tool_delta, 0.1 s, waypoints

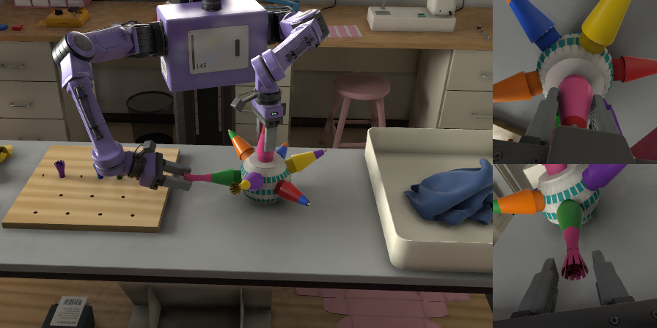R -159 870 1309, 90 40 17, 11 17 -98, 44. L 55 773 1337, -1 100 -1, 35 0 -94, 40. Base. Camera 940, 0 53 85, 100 0 0

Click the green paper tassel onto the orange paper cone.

R499501500501500500500 L500500507501501500494 B500500500
